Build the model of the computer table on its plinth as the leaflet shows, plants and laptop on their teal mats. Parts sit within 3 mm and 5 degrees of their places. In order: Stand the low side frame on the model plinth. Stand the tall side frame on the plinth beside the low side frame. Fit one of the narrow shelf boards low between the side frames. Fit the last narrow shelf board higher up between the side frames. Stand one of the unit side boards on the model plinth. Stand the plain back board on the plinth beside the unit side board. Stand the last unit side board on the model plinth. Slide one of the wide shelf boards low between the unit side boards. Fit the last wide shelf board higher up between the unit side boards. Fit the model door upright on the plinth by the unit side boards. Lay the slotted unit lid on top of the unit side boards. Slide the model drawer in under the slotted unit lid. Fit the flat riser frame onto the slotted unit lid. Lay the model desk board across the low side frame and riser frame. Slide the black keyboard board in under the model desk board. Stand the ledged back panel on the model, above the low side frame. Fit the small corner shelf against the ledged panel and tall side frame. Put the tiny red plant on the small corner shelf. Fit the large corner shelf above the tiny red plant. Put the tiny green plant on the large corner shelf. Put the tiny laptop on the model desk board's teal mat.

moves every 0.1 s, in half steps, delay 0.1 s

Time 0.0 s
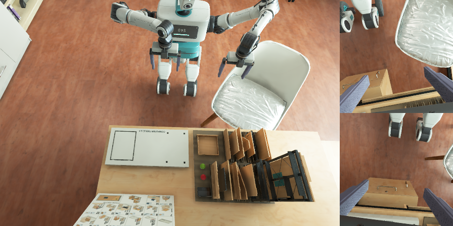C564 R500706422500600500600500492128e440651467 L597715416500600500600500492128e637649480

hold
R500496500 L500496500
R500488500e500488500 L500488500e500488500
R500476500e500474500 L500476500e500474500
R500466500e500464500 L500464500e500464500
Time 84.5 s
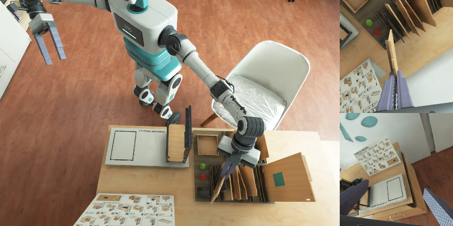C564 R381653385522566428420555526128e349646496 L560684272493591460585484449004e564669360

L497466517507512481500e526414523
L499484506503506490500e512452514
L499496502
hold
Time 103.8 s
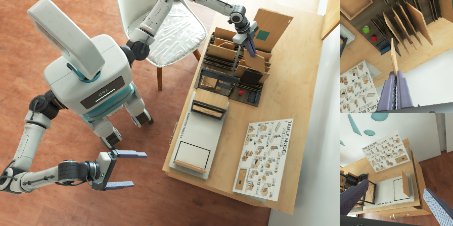C572 R465747274574566507459555427128e350740265 L607787422549582469567487573004e504721468

L505498495
hold
hold
B500500499
B497500493
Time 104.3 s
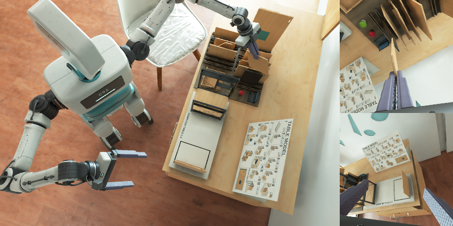C572 R465747274575566507459555427128e350740265 L610787419551580469566486574004e506722466

B492500482
B486500468
R496498501 L499498498 B481501456
L499498496500500498500 B477501446
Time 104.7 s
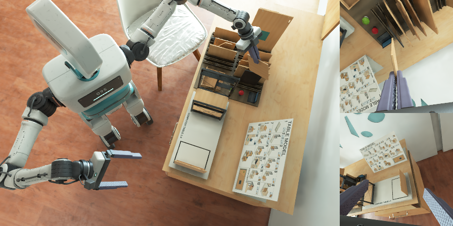C572 R457747274575566504455555429128e342740270 L610787411549581466570486570004e508722463

R498500500 B474502438
R498500500 B471502432
B470502429
L500500500 B469502428
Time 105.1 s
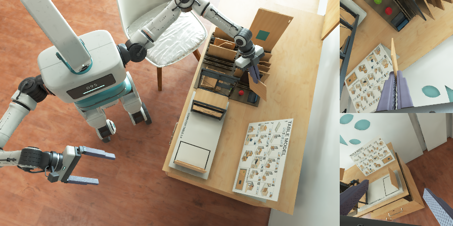C572 R429747275574566489442555439128e315740294 L605787381542580458582486556004e515722452

R500500500 B470502428
B471502432
B474502438
B478501446
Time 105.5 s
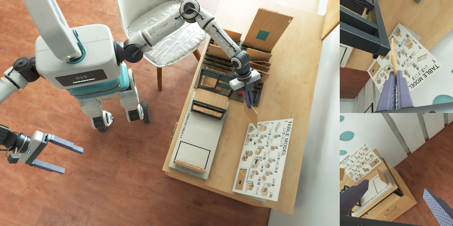C572 R397747284570566473431555453128e290740327 L592787348532580450592486536004e520722437

L502500500 B482501456
B486500468
R502500499 L501500502 B492500481
R504500499
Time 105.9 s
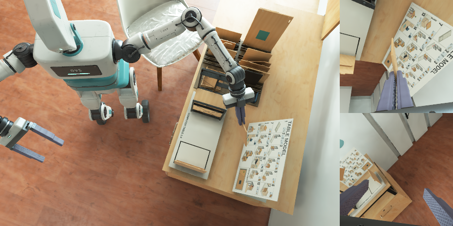C572 R378747293566566464425555464128e278740351 L580787330525580446596486523004e522722428

L502500500
hold
hold
hold
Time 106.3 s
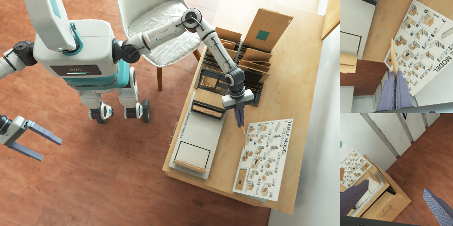C572 R377747293565566463424555464128e278740352 L579787328524580445597486522004e522722427

hold
L499502498
L494512490496506501500
L488526479492514500500
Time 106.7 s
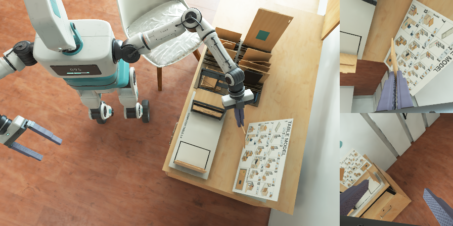C572 R377747294565566463424555464128e278740352 L579787328524580445597486522004e522722427

L482544463485524501500
L472560451481534502500
L464568444482536500500
L460570443488534499500
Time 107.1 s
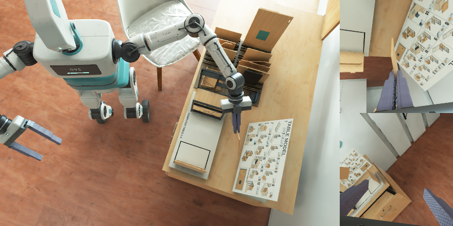C572 R377747294565566463424555464128e278740352 L576794322515575436599488509004e525733427

L455568446504530501500
L448566451520526501500
L441564455535520500500
L438560457546514498500
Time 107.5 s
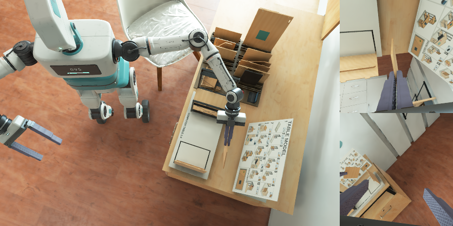C572 R377747294565566463424555464128e278740352 L565812309495576435598490481004e529745415

L445556461548510497500
L453548464544508496500
L461534475531508497500
L473522484521506499500
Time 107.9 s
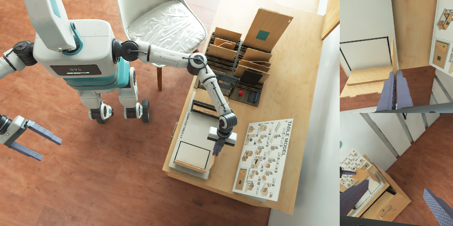C572 R377747294565566463424555465128e278740352 L552824300491593465595498470004e527760392

L505504503502500500500
hold
hold
hold
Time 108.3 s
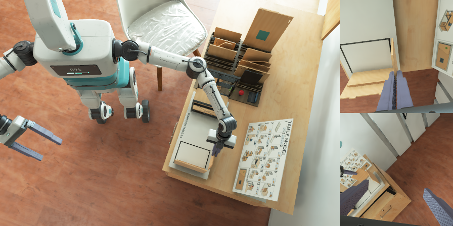C572 R377747294565566463424555464128e278740352 L552824300491594467595498470004e527760391

hold
L498502500
L493506496504502499500
L486510491511502498500
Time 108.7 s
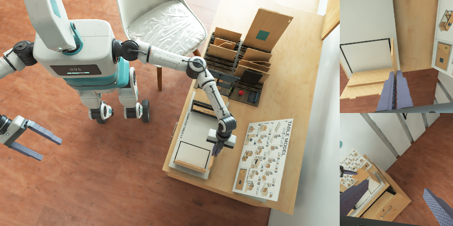C572 R377747294565566463424555464128e278740352 L552824300492594467595498470004e527760391

L482512488511502498500
L484512488510504500500
L491508494
hold
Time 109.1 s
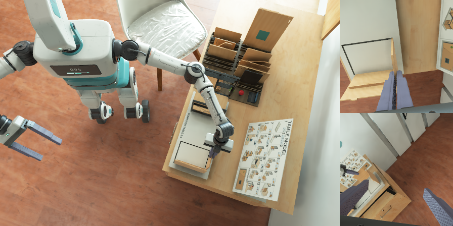C572 R377747294565566463424555464128e278740352 L549827298491596474595500467004e524762384

hold
hold
R500500500
L499500498
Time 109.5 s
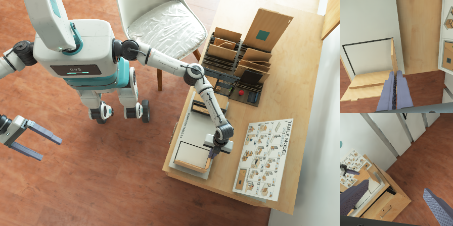C572 R377747294565566463424555464128e278740352 L548827298491596475594500467004e524762383

L499502498
L497504495
L497508495
L497508493502500499500
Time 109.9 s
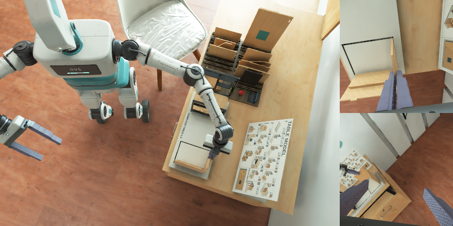C572 R377747294565566463424555464128e278740352 L548828297491596475594500467004e524762383

L497508493
L497508495
L499508498
L500510498
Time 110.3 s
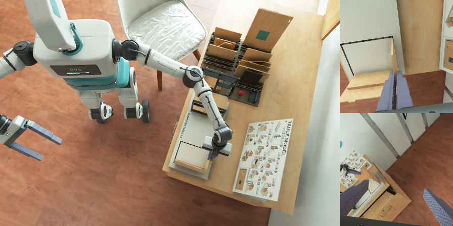C572 R377747294565566463424555464128e278740352 L547830296492597476594500467004e523763381

L500510500
L500510500
L500510500
L500510500
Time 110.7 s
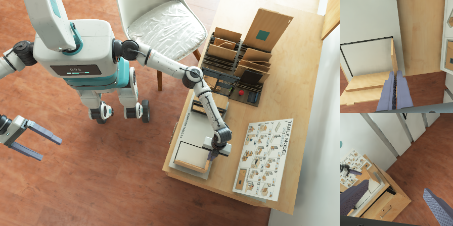C572 R377747294565566463424555464128e278740352 L548832296492597476594500467004e523764381

L500510500
L500510500
L500510500
L500510500
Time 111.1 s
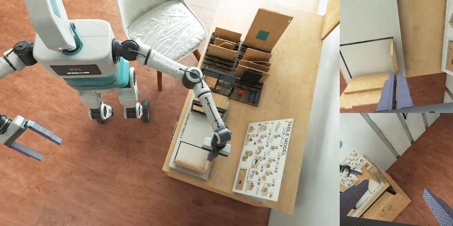C572 R377747294565566463424555464128e278740352 L547835296492597476594500467004e522765380

L500508500
L500506500
L500506500
hold
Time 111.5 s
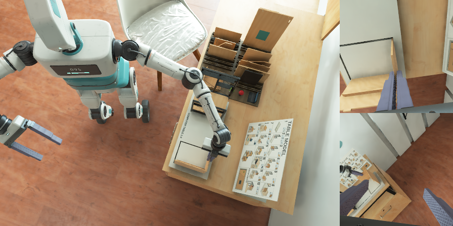C572 R377747294565566463424555464128e278740352 L548837295492597476594500467004e522766380

hold
hold
L500500500500500500510
hold
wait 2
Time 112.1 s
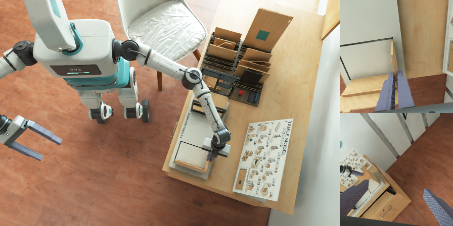C572 R377747294565566463424555464128e278740352 L548837295492597476594500467007e522766380

hold
hold
L500492502
L501480506
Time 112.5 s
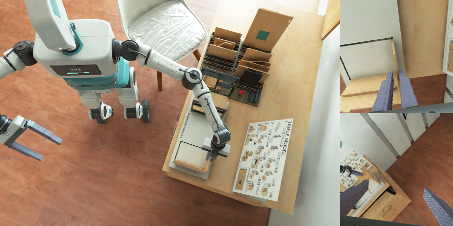C572 R377747294565566463424555464128e278740352 L547837296492597476594500467014e522766380

L504464509
L506446512
L506436508501508496505
L509432498502518490500
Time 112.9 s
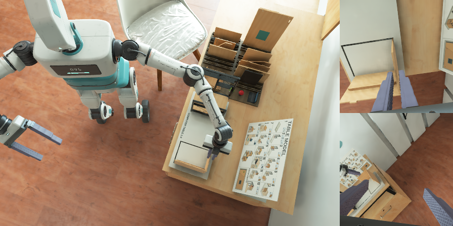C572 R377747294565566463424555464128e278740352 L548829297492597476594500467014e524763383

L508436481504530482500
L510442465506542473500
L512444456508550467500
L514444450508554465500
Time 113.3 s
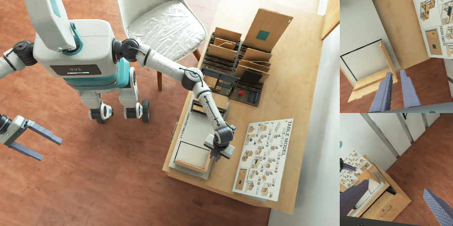C572 R377747294565566463424555464128e278740352 L550815294500598479584489447019e521759376

L509442451506554466500
L503440453503556468500
L499438461500556471500e493472486
L494438466498554475500
